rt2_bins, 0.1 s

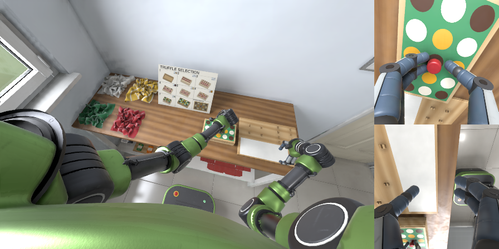R 453 -449 941, 0 0 -100, -100 -8 0, 60, tips 0 -39 146, 12 38 147, -12 38 146. L 581 -95 871, -5 -1 -100, 98 20 -5, 27, tips 0 22 145, 12 -21 146, -12 -23 147. Base. Camera 99 13 1709, 48 12 -87, 23 -97 0

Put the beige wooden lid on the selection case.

0 128 128 128 128 128 128 133 128 128 128 128 128 128 128 128 128 128 128 128 128 128 128 191 128 128 128 128 128 128 128 129 128 128 128 128
